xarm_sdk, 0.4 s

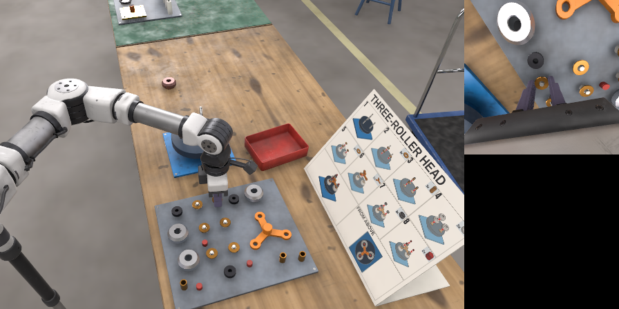R 682 241 23, 0 0 -100, 8 -100 0, 27. Base. Camera 706 -386 842, 2 69 -72, 100 -2 1
arm.set_servo_cartesian([682.3, 240.9, 22.9, 179.9, -0.1, 4.7])
arm.set_gripper_position(205)
base.move(0.0, 0.0, 0.0)

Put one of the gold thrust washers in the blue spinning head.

arm.set_servo_cartesian([682.4, 241.8, 51.0, 179.9, -0.1, 4.6])
arm.set_gripper_position(144)
base.move(0.0, -0.1, 0.0)
